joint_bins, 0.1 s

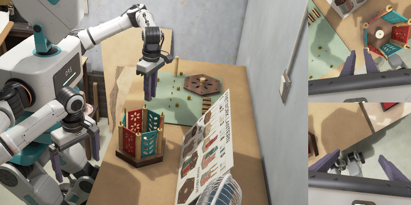R joints 99 74 -75 129 -72 107 -91, 318 -299 147, 0 0 -100, -50 -87 0, 128. L joints 116 29 -95 96 113 -95 49, 439 106 194, 1 0 -100, -31 -95 0, 26. Torso joints 267. Base. Camera 735 -1008 948, -20 80 -56, 96 27 4

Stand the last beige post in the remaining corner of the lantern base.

128 128 128 128 128 128 128 255 128 141 127 132 127 125 113 66 127 128 128 128
